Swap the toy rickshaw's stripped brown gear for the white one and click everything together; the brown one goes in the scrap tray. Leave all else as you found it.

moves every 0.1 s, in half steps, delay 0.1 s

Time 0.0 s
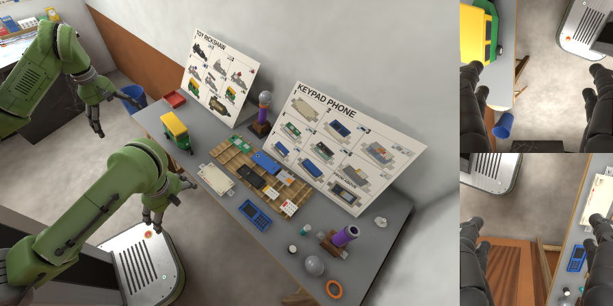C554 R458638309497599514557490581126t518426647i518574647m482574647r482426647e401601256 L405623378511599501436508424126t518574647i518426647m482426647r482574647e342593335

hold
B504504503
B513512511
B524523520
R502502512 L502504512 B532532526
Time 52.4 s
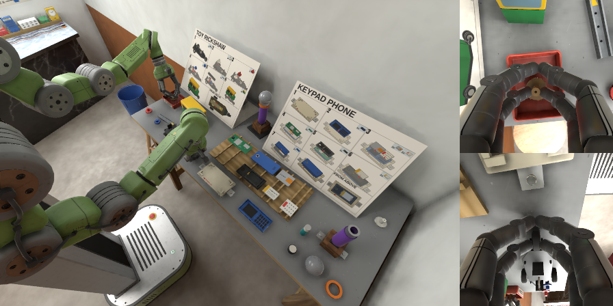C554 R459674377481595525420500439000t518493646i518506646m482511646r482487646e424625301 L427670464526591466421500439000t518508646i518495646m482488647r482512646e377613416

L500508498
hold
hold
hold
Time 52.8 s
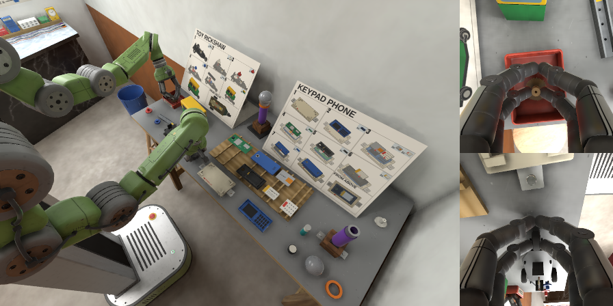C554 R459674377481595525420500439000t518493646i518506646m482511646r482487646e424625301 L427672464526591467421500439000t518508646i518495646m482488647r482512646e377614416

Rt500500499i500499499m500496498r500504498 Lt500499499i500502499m500504499r500496499
R498500498t500491501i500509501m500505500r500496500 Lt500506500i500493500m500499499r500501499
Rt500482501i500520501m500514500r500487500 Lt500513500i500484500m500493500r500507500
R500498498t500480501i500522501m500516501r500485501 L498496498t500513500i500483500m500492500r500508500
R500482498r500488500 L500478492t500508500m500493500r500508500
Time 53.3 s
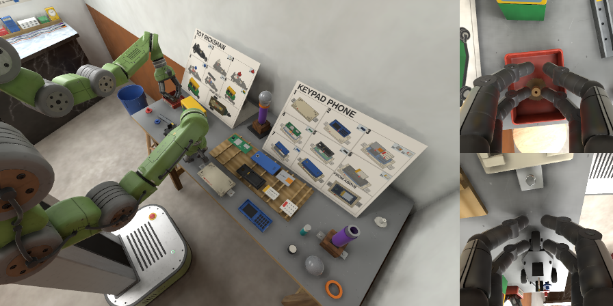C554 R459675377481595525420500439022t518479647i518518647m482519646r482480646e423625301 L427672464526591467421500439015t518517646i518486646m482484646r482516646e377614416

R504462498t500495499 L500458480m500496500r500504500
R524450494496498496500m500503500 L502446450i500498500
R548448488494498494500 L504446422
R570448484492498492500 L506456402t500499500i500501500
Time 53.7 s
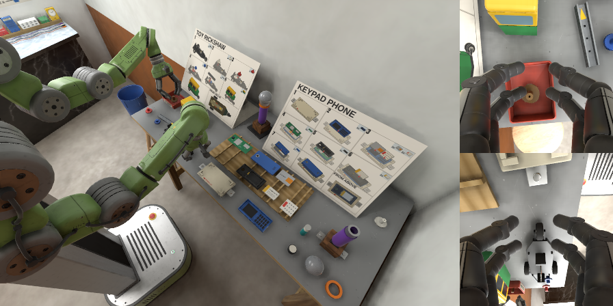C554 R463667377483596523421500439042t518471646i518529647m482528647r482471646e425623303 L427664458526591467421501439029t518522646i518478646m482479646r482521646e376614412

R584450482490496490500 L506470392
R590452480488496488500 L508482388498498502500
R592454476488496488500i500499500 L508490386
R592456474488496488500 L506496386
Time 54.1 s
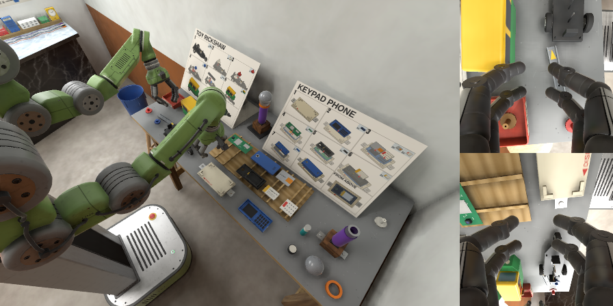C554 R480657372489598516422501437042t518471646i518529647m482529647r482471646e433615309 L429658436526591469422501438027t518521646i518478646m482479646r482521646e371617396

R590458472486496486500 L504498394
R590460468486496486500 L504500414496500500500
R590462462488496486500 L504500438
R586464458488496486500 L502502466
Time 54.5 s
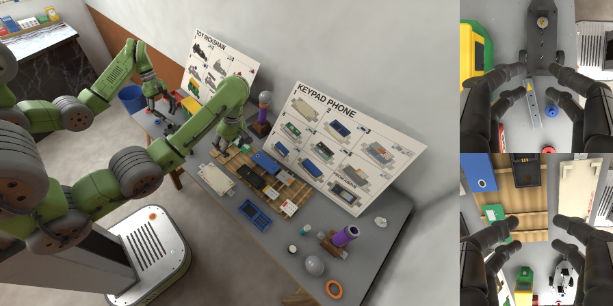C554 R500648366496600506425501434041t518471646i518528647m482529647r482471646e443606314 L430657417526591468422501438027t518521646i518479646m482479646r482521646e365622382

R584462456486496486500
R582462452486496486500
R580462448486496486500
R576464442488496486500
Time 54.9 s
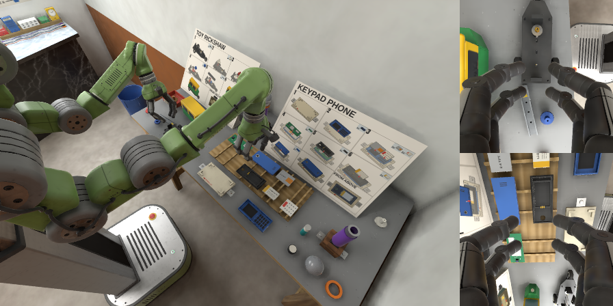C554 R518641356505600497427502432041t518471646i518528647m482529647r482471646e452598316 L430658414526591467422500438027t518521646i518479646m482479646r482521646e364623380

R574464440488496488500 L498498498
R572464436486496488500
R572464434486496488500
R568464434486498488500
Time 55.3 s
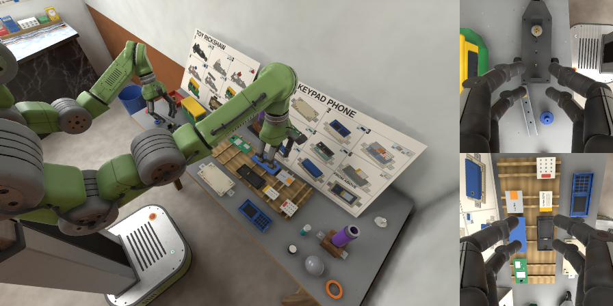C554 R535634343513598487429501430041t518471646i518528647m482529647r482471646e460592315 L430657414526591467422500438027t518521646i518479646m482479646r482521646e364623380

R562466438488498488500
R548474450490496490500
R532482464492498492500
R516490482
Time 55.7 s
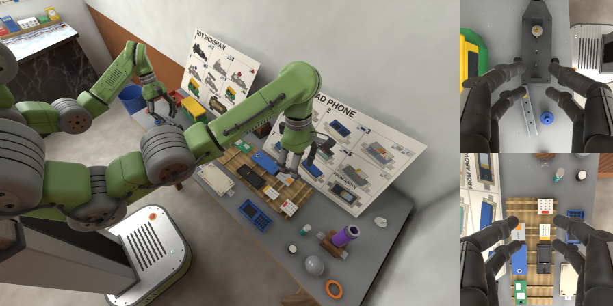C554 R547628331520596480431500428041t518471646i518528647m482529647r482471646e466588313 L430657414526591467422500438027t518521646i518479646m482479646r482521646e364623380

R504494492
hold
hold
hold
hold
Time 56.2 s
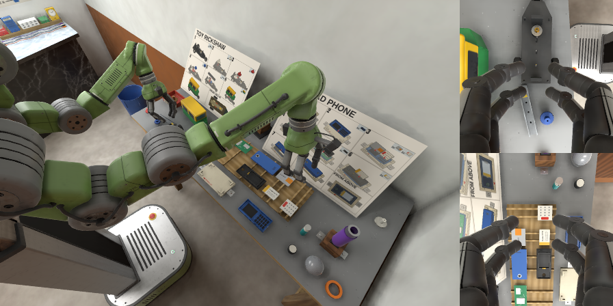C554 R549627329521595479430500428041t518471646i518528647m482529647r482471646e467587312 L430657414526591467422500438027t518521646i518479646m482479646r482521646e364623380

R496498500
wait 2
R496498500
hold
R498498500
B500498501
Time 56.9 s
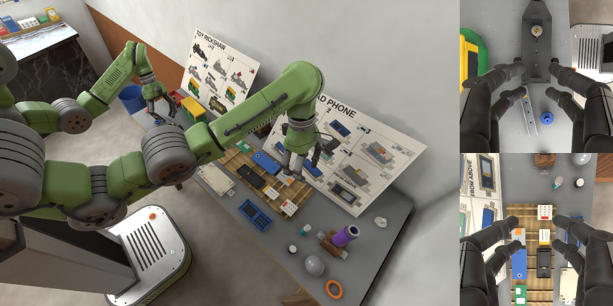C554 R548627329521595479430500428041t518471646i518528647m482529647r482471646e466587312 L430657414526591467422500438027t518521646i518479646m482479646r482521646e364623380

B501492503
R498498498 B501484507
B501474511
B501465514
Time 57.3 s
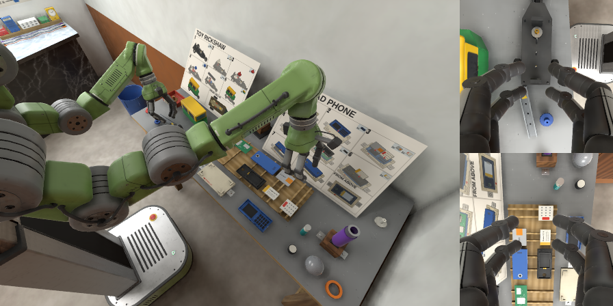C554 R550626330522595479431500428041t518471646i518528647m482529647r482471646e469587311 L431658413527590467422500437027t518521646i518479646m482479646r482521646e366623377

L502496492502500500500 B502457517
B503451520
B503446522
B503441524
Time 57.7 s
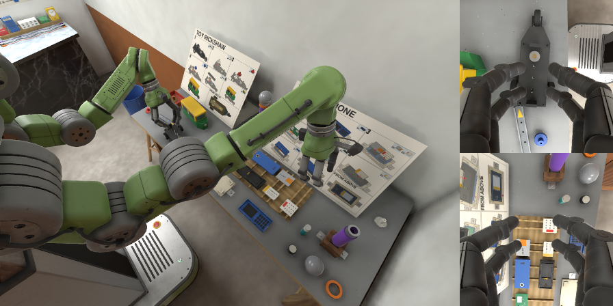C554 R560627325523595480435500424041t518471646i518528647m482529647r482471646e480587303 L437657402528591469425500433027t518521646i518479646m482479646r482521646e374623364

L500500500 B503438526
B504435527
B504435527
B504435526
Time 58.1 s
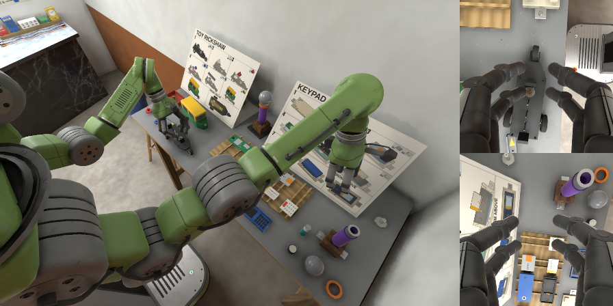C554 R576627320524595482440500420041t518471646i518528647m482529647r482471646e498587292 L448657388530591471431500428027t518521646i518479646m482479646r482521646e387623345

B503437526
B503440525
B503444523
B503450520
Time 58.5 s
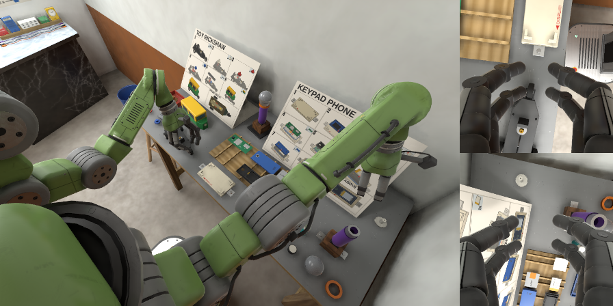C554 R594627316525595484447500415041t518471646i518528647m482529647r482471646e517587282 L460657374532591473436500423027t518521646i518479646m482479646r482521646e403623327

B502457517
B501464515
B501472512
B501481508
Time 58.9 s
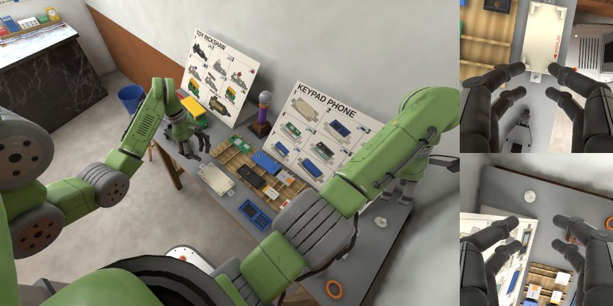C554 R606627313526595485451500413041t518471646i518528647m482529647r482471646e531587276 L470657365534591475440500420027t518521646i518479646m482479646r482521646e415623314

B501491504
hold
hold
hold
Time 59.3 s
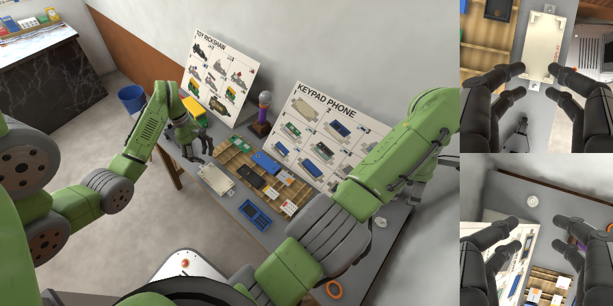C554 R609627313526595486453500412041t518471646i518528647m482529647r482471646e535587275 L472657362534591476442500419027t518521646i518479646m482479646r482521646e418623311

hold
hold
hold
hold
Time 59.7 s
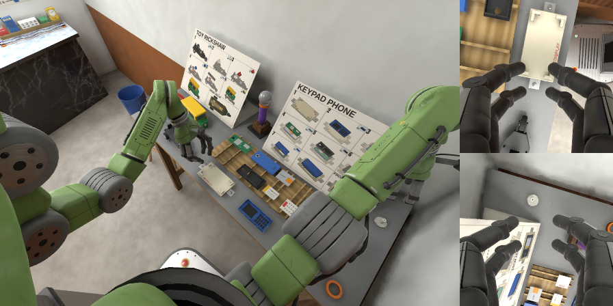C554 R608627313526595485453500412041t518471646i518528647m482529647r482471646e535587275 L472657363534591476442500419027t518521646i518479646m482479646r482521646e418623311

hold
R498498498
R512498494500496500500
R528500488500494500500
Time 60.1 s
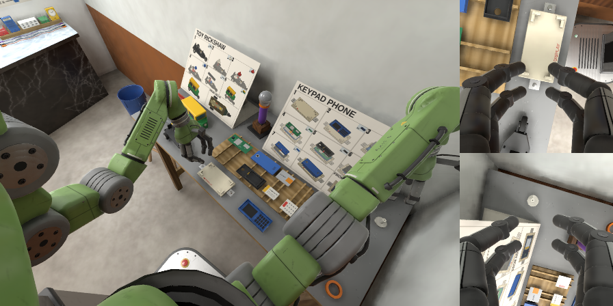C554 R609627313526595485453500412041t518471646i518528647m482529647r482471646e535587275 L472657363534591476442500419027t518521646i518479646m482479646r482521646e418623311

R546508482500490500500
R554522478502488500500
R552542478502488498500
R544562482500490498500
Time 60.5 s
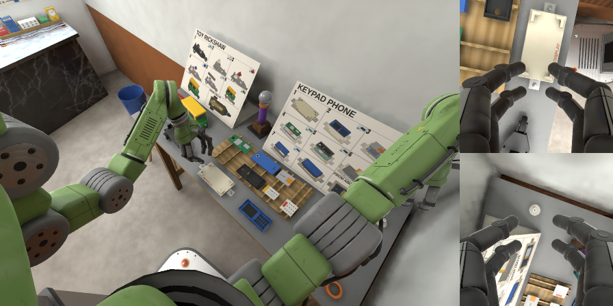C554 R617629310526596487458499409041t518471646i518528647m482529647r482471646e540587274 L472657363534591476442500419027t518521646i518479646m482479646r482521646e418623311

R532576486500492498500
R524582490502494498500
R514586494502496498500
R510584494502496498500
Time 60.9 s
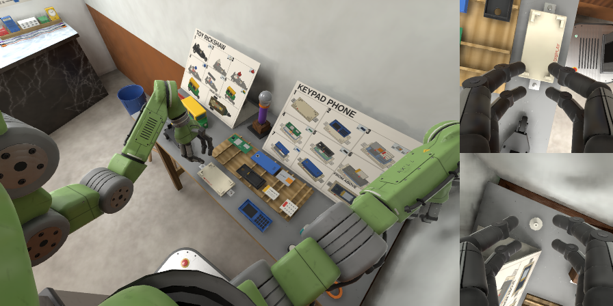C554 R625644307527596489464499407041t518471646i518528647m482529647r482471646e544594273 L472657363534591476442500419027t518521646i518479646m482479646r482521646e418623311

R504582496
R502574498
R498556498
R498540498
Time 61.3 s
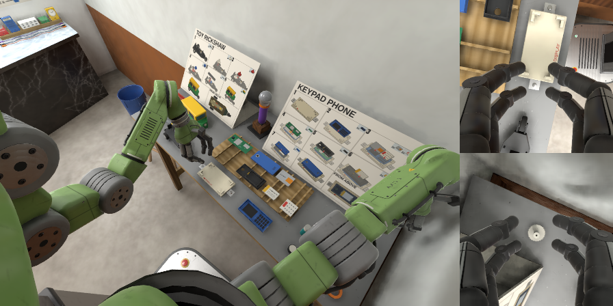C554 R627661307528596489465500406041t518471646i518528647m482529647r482471646e544601272 L472657362534591476442500419027t518521646i518479646m482479646r482521646e418623311

R498520498
R498504500
hold
hold
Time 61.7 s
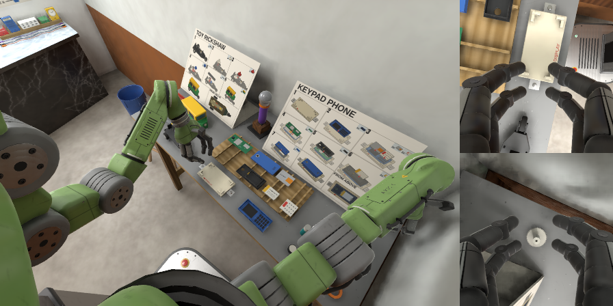C554 R628667307528595490465500406041t518471646i518528647m482529647r482471646e544604272 L472657362534591476442500419027t518521646i518479646m482479646r482521646e418623311

R496504500t500504501i500495500m500494500r500505501
R496512500r500505501
R496522500t500504500i500495500m500494500r500505500
R498524500t500506500i500495500m500494500r500506500
R498522498t500506500i500495500m500494500r500506500
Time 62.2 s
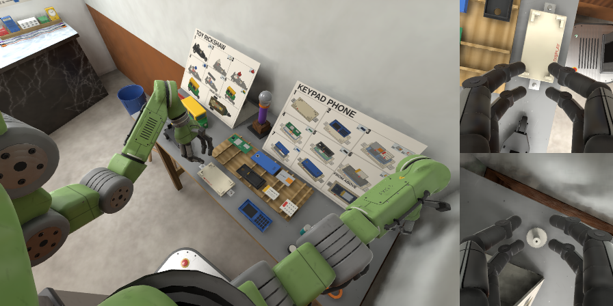C554 R627669307528595490465500406033t518475647i518524647m482523647r482475647e544605272 L472657362534591476442500419027t518521646i518479646m482479646r482521646e418623311

R496516498t500505500i500495500m500494500r500506500
R498508498t500506500i500495500m500494500r500506500
Rt500505500i500495500m500494500r500506500
Rt500505500i500495500m500494500r500506500
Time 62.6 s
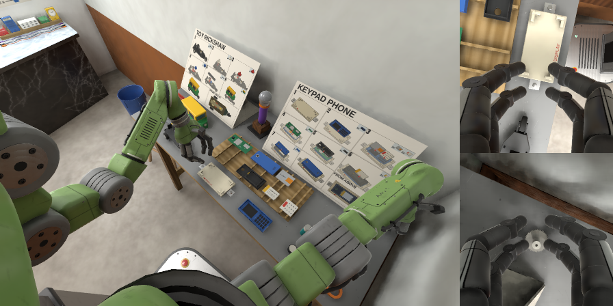C554 R627673307528595490465500406020t518482647i518518647m482516647r482482647e544606272 L472657363534591476442500419027t518521646i518479646m482479646r482521646e418623311

Rt500505500i500494500m500494500r500506500
Rt500505500i500494500m500494500r500506500
Rt500505500i500494500m500499499r500502499
Rt500505500i500494500
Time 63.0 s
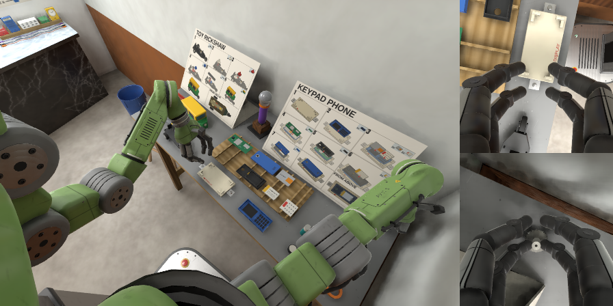C554 R627673307528595490465500406006t518489647i518511647m482512648r482487648e544606272 L472657362534591476442500419027t518521646i518479646m482479646r482521646e418623311

Rt500505500i500494500
R498496500t500503498i500495497m500491497r500509497
R498494500t500507495i500488493m500483493r500517493
R496486498t500501498i500497497m500491497r500508497
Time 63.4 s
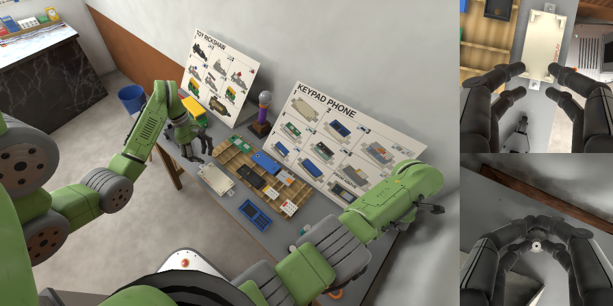C554 R627673307528595490465500406000t518493647i518506647m482512647r482488647e544606272 L472657363534591476442500419027t518521646i518479646m482479646r482521646e418623311

R496480498m500492498
R498472498i500498499
R498470498
R498478498
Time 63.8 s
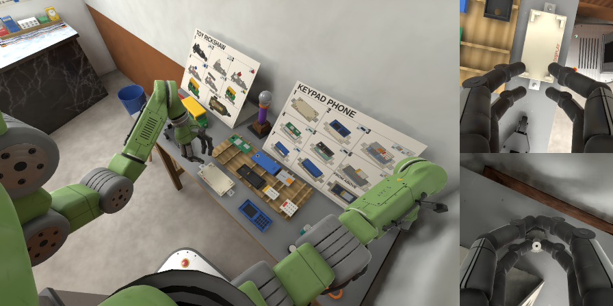C554 R627670307528595490465501406000t518493646i518506645m482511647r482488647e544605272 L472657362534591476442500419027t518521646i518479646m482479646r482521646e418623311

hold
hold
hold
hold
R498474500
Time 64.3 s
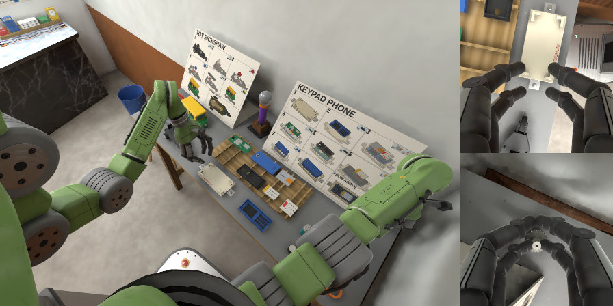C554 R627667307528595490465500406000t518493646i518506646m482511648r482488647e544605272 L472657363534591476442500419027t518521646i518479646m482479646r482521646e418623311

R496448500
R494422500
R492410500498500500500
R490400502
